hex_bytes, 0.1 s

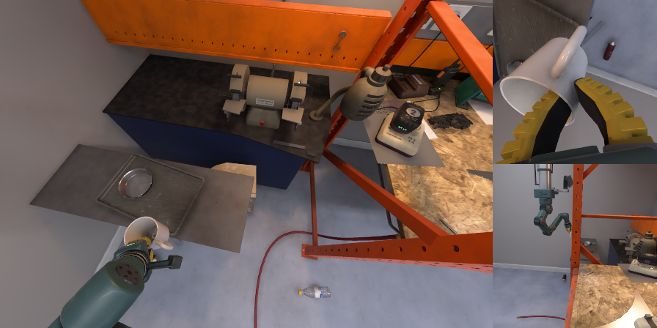R -278 517 6, -33 91 26, 26 35 -90, 2. Base. Head 10 62. Camera 772, 0 88 47, 100 0 0

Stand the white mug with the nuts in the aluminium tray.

8147338CE809817836FEC800800800800800
